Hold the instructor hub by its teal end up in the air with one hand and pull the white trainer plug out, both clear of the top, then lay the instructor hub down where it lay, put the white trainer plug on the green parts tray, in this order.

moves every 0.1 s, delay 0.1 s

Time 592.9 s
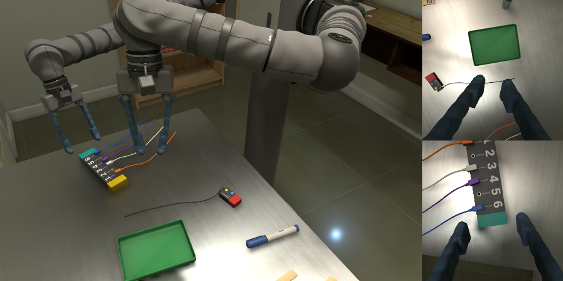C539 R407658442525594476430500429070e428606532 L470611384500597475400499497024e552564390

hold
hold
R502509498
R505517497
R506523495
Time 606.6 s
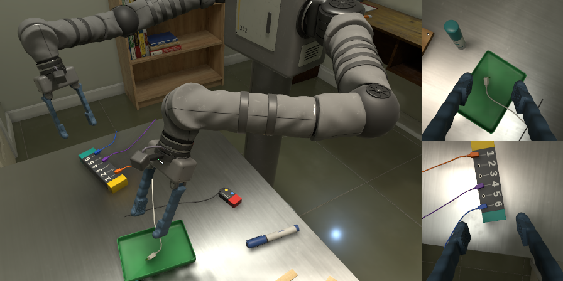C539 R406645443524594476430500429070e426600533 L469641362467588467429500570060e574585385

hold
hold
hold
hold
hold
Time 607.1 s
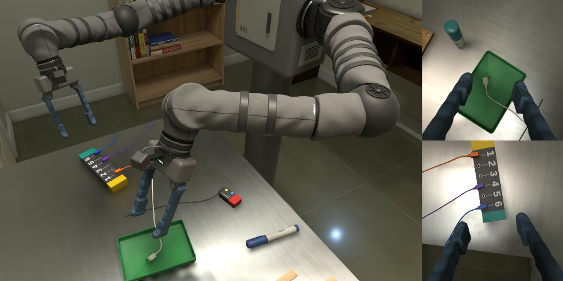C539 R406645443524594476430500429070e426600533 L469641362467588467429500570060e574585385

hold
hold
hold
hold
hold
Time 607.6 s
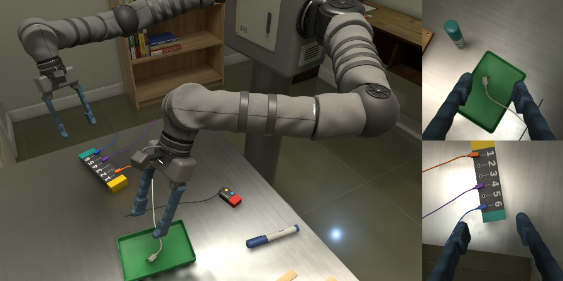C539 R406645443524594476430500429070e426600533 L469641362467588467429500570060e574585385

hold
hold
hold
hold
hold
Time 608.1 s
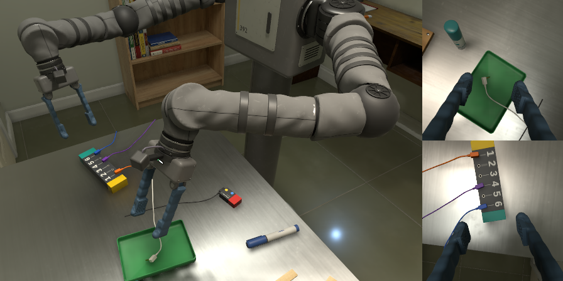C539 R406645443524594476430500429070e426600533 L469641362467588467429500570060e574585385

hold
hold
hold
hold
hold
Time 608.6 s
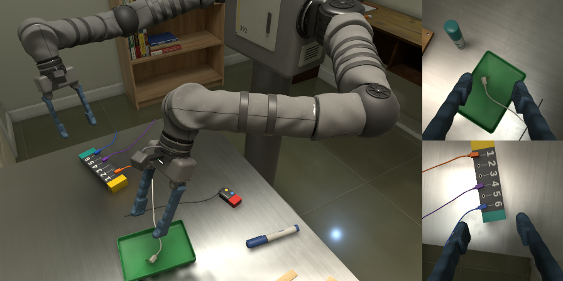C539 R406645443524594476430500429070e426600533 L469641362467588467429500570060e574585385

hold
hold
hold
hold
hold
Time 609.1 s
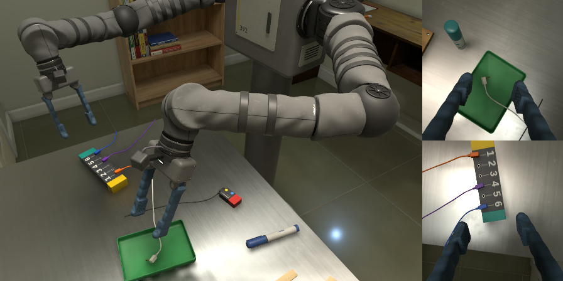C539 R406645443524594476430500429070e426600533 L469641362467588467429500570060e574585385

hold
hold
hold
hold
hold
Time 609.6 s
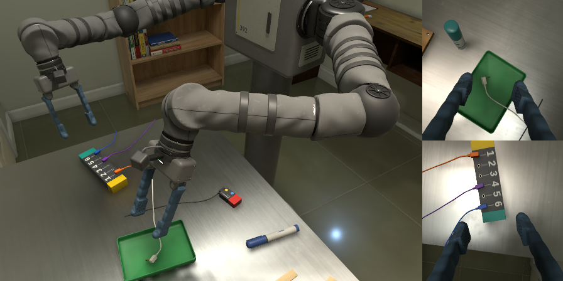C539 R406645443524594476430500429070e426600533 L469641362467588467429500570060e574585385

done
